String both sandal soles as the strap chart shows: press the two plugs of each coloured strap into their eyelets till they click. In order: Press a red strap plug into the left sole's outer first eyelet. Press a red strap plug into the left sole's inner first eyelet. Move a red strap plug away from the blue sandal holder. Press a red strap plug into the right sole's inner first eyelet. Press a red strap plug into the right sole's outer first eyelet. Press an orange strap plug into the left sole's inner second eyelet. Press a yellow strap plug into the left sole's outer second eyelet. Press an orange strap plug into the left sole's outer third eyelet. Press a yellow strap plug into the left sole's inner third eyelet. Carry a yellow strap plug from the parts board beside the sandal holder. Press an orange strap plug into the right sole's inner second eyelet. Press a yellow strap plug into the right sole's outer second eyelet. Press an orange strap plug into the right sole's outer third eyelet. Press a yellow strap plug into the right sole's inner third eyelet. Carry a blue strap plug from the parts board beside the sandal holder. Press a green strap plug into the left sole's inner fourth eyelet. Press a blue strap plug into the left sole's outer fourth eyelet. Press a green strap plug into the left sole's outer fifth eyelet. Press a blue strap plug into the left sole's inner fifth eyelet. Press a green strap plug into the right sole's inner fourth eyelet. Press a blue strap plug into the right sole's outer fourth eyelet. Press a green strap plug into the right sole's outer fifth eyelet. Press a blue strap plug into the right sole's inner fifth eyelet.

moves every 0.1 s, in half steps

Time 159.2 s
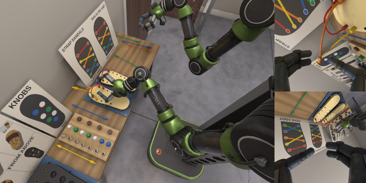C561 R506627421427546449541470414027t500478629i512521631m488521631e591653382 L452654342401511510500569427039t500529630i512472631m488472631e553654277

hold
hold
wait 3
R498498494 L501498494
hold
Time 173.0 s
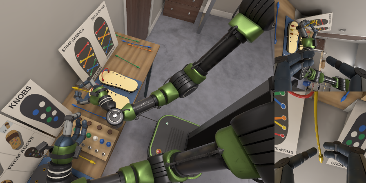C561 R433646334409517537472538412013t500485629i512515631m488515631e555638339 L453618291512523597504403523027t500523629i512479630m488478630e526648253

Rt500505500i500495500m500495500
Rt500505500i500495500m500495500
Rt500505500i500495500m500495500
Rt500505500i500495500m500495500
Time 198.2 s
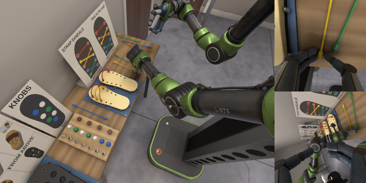C561 R517622412434545440536589528030t500476630i512523630m488523631e599620373 L507687393500600500537500593019t500518645i512482646m488482646e540609303

L501462497m500498501
L501444497
L501430497
L502426499i500500501
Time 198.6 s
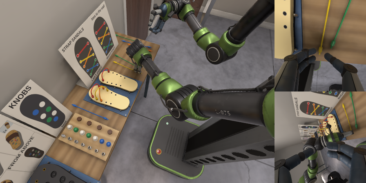C561 R517622412434545440536589528030t500476630i512523630m488523631e599620373 L507678393500600500537500593021t500519645i512481646m488481647e541610301

L502444499
hold
hold
L501498497
hold
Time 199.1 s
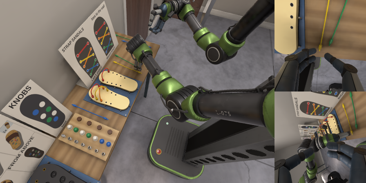C561 R517622412434545440536589528030t500476630i512523630m488523631e599620373 L507673393500600500537500593021t500519645i512481647m488482647e542610301

hold
hold
hold
L501498494
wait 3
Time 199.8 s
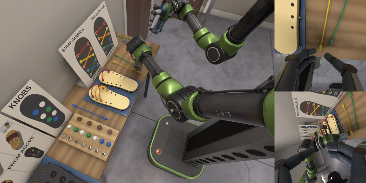C561 R517622412434545440536589528030t500476630i512523630m488523631e599620373 L507673392500600500537500593021t500519645i512481647m488482647e542610300

hold
Lt500503502i500497501m500497501
Lt500514504i500485504m500484504
Lt500533505i500467504m500467504
Lt500544501i500459502m500459502
Lt500539497i500460496m500460496
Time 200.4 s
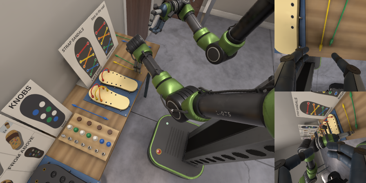C561 R517622412434545440536589528030t500476630i512523630m488523631e599620373 L507673392500600500537500593076t500548651i512454652m488454652e542610300

Lt500526495i500473495m500473495
Lt500514497i500484496m500484496
Lt500507498m500493498
Li500497499
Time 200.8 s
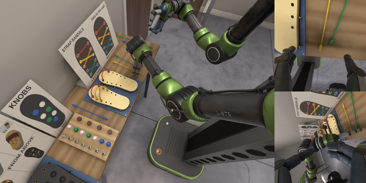C561 R517622412434545440536589528030t500476630i512523630m488523631e599620373 L507673392500600500537500593126t500574646i512426647m488426647e542610300

R501506504501506494500t500505500i500495500m500495500 L504486495t500492500i500508500m500508500
R498522516502516482500 L510464491t500488500i500512500m500512500
R498546530505530465500t500505500i500495500m500495500 L521436481i500511499
R501568545510544450500t500501500i500499500m500499500 L535414467t500490499i500510499m500510499
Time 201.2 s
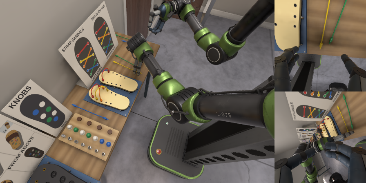C561 R517625414434551445546585525021t500481630i512518630m488519631e600620372 L508668391500600500537500593110t500564646i512437647m488437647e543611299

R503584558511556442500t500504498i500497499m500497499 L546404447t500490499i500510499m500510499
R503592565514562438500t500502499i500499500m500499500 L553404425t500490500i500512500m500511500
R503596565512564436500t500504498i500497499m500497499 L532416404505498497500t500489500i500512500m500512500
R503600565514564435500t500499501i500500501m500499500 L491434386515492490500t500488498i500513496m500512497
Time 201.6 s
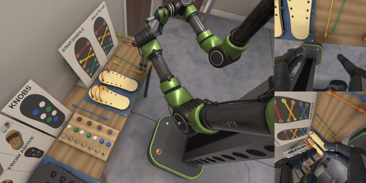C561 R517641425443576470578562509016t500484628i512516630m488517630e602621367 L515652381500600501537499593086t500553646i512450646m488449647e548616289

R506604563514564438500 L446452373527486482500t500489495i500512492m500512494
R510604561516564438500 L418464367534482479500t500488489i500513486m500513487
R515594558516560446500 L408470364540480480500t500487486i500512488m500512487
R517580551518554454500 L410470363544480483500t500488489i500511492m500511490
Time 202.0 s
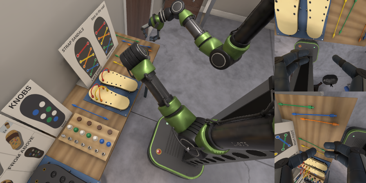C561 R519659437467594493593531480017t500482629i512517631m488516630e602621366 L505645360509598519527479594053t500537636i512467634m488466636e552620273

R518564541516542467500 L415468360545478484500t500489493i500511496m500510495
R515552529514528478500 L423464357546476486500t500490497i500509498m500509498
R510538518510516486500 L426464354545476489500t500494499i500506499m500506499
R506522508 L430464354545474489500t500495500i500503500m500504500
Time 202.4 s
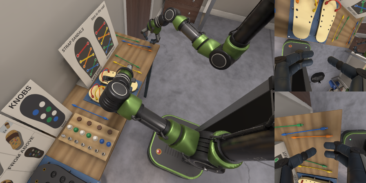C561 R522670443483598505591518464017t500482629i512517631m488516630e602621366 L491639337513588546512452587031t500525629i512477630m488477631e559621264

L432466353547474490500t500498499i500502500m500502499
L434468352547474490500t500498500i500501500m500501500
L434468352547474490500t500498499i500502500m500502500
L435466351548472492500t500499500i500500501m500501500
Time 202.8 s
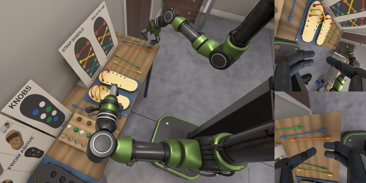C561 R522671444484599506591517463017t500482629i512517631m488516630e602621367 L480632313509571570496430571026t500522629i512479630m488478630e560621262

L443468358544472494500
L453472373538474496500i500499500
L465478398532478498500
L476482425525484498500
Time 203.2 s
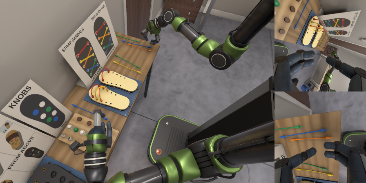C561 R522671443484599506591517463017t500482629i512517631m488516630e602621367 L471627291499552585485415551026t500522629i512479631m488479630e556621260

L485488450516488499500
L494492473509494499500
L498496489
hold
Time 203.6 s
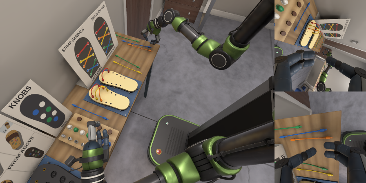C561 R522671443484599506591517463017t500482629i512517631m488516630e602621367 L469625285495545589482412544026t500522629i512479631m488479630e555620259

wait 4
L503500501
hold
hold
R497528499500498500500
R496556501501496502500
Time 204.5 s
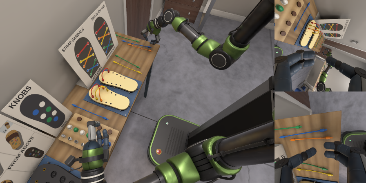C561 R522672444484599507591517463017t500482629i512517631m488516630e602621367 L469626285495545589482412544026t500522629i512479631m488479630e555620259

R496580501
R498582501
R501570502500500500500
R502552499
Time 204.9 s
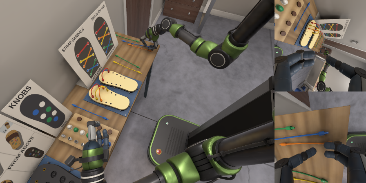C561 R521685444484598506592518465017t500482629i512517631m488516630e601621368 L469626285495545589482412544026t500522629i512479631m488479630e555620259

R503534501
R502522499
hold
hold
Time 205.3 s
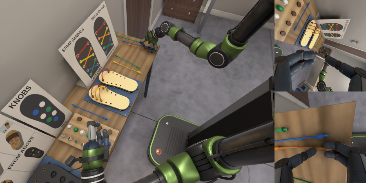C561 R521690444484598506592518465017t500482629i512516631m488516630e600621369 L469625285495545589482412544026t500522629i512479631m488479630e555620259

Rm500501501
hold
L501498502
R502502499m500501502
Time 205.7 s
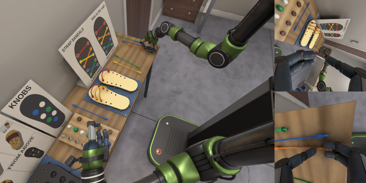C561 R521690444484598506592517465017t500482629i512516630m488516630e600621369 L469626285495545589482412544026t500522629i512479631m488479630e555620259

R503502493500504500500
R503502486500508500500m500502502
R505502475500516500500
R505502465500522500500i500502501
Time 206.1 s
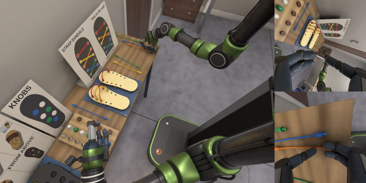C561 R521690443484598507591517462016t500482629i512515629m488517631e601621367 L469625285495545589482412544026t500522629i512479631m488479630e555620259

R504502463500522500500m500501500
R503500469501516502500i500504502m500500499
R502496482499510503500
R503492491
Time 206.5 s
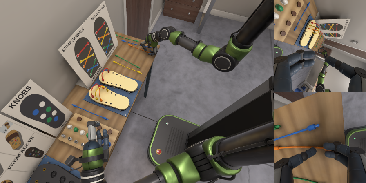C561 R522690437485598509586518452017t500482629i512516630m488517631e605621363 L469625285495545589482412544026t500522629i512479631m488479630e555620259

R502476499i500503502
R502460499i500501501
R502440499i500499500
R505426497
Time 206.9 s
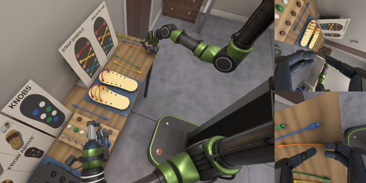C561 R522684437484598509585518451018t500482629i512518631m488517630e605621362 L468625285495545589482412544026t500522629i512479631m488479630e555620259

R505420497
R505424497i500499499
R503448498
hold
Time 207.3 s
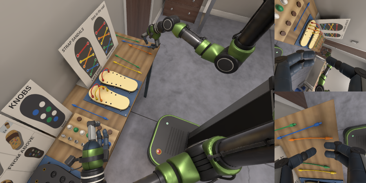C561 R522672437484598509585518451018t500482629i512517631m488517630e607621361 L469625285495545589482412544026t500522629i512479631m488479630e555620259

R501492502499500498500
R501498502
hold
R502500499500498500500t500496500i500504500m500504500
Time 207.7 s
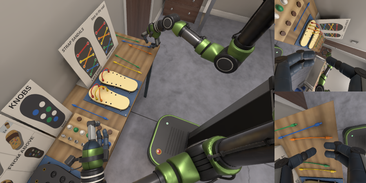C561 R522671437485598509585517451018t500482629i512517630m488517630e606621362 L468625285495545589482412544026t500522629i512479631m488479630e555620259

R499500498499486496500t500490500i500510500m500510500
R494502499499470491500m500509500
R489512502499446484500
R487522502498428482500
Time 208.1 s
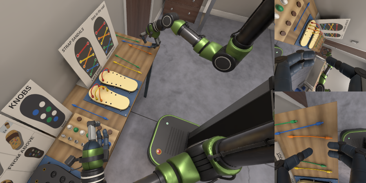C561 R521671436487599507590515460034t500474629i512525631m488525630e604621364 L469625285495545589482412544026t500522629i512479631m488479630e555620259

R489524505496416483500
R492520503497412488500
R499522503495410489500
R501524502494410492500
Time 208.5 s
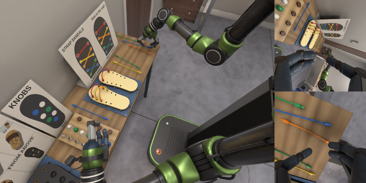C561 R520676437496600501599504513037t500472629i512527631m488526630e596620373 L468625285495545589482412544026t500522629i512479631m488479630e555620259

R504526502494410492500
R502524503494412494500
R502518503495420496500
R502512503494432499500
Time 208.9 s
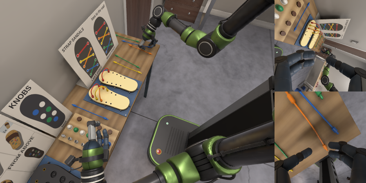C561 R520680437501600497580501560037t500472629i512527631m488526630e588618383 L469625285495545589482412544026t500522629i512479631m488479630e555620259

R504512502494450499500
R506512501496464501500
R504510499
R504504499498490501500
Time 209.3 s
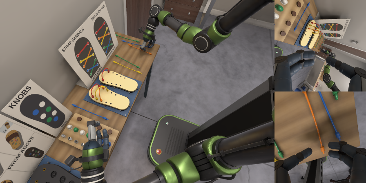C561 R520682438502600495562503578037t500472629i512527631m488526630e585616388 L469625285495545589482412544026t500522629i512479631m488479630e555620259

hold
hold
hold
R500516500506500494500t500504500i500496500m500496500
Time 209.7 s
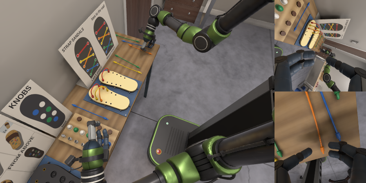C561 R521683438502600494561504579037t500472629i512527631m488526630e584616388 L469625285495545589482412544026t500522629i512479631m488479630e555620259

R501534502510500491500t500505500i500495500m500495500
R502544499510500491500t500505500i500495500
R502542499t500505500i500495500m500495500
R502530499t500505500i500495500m500495500
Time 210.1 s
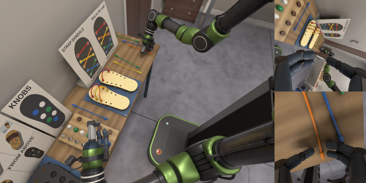C561 R521690438507600499561497579025t500479629i512521631m488521630e583616388 L468625285495545589482412544026t500522629i512479631m488479630e555620259

R503520501t500505500i500495500m500495500
R503510501t500505500i500495500m500495500
Rt500505500i500495500m500495500
Ri500495500m500495500
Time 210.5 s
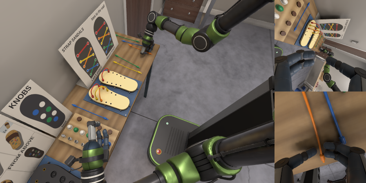C561 R521691438506600499561497579013t500485628i512515631m488515630e583615389 L469625285495545589482412544026t500522629i512479631m488479630e555620259

Rt500504501i500495500m500495500
R503504501t500504501i500495500m500495500
R503502501i500495500m500495500
R503498501t500504501i500495500m500495500
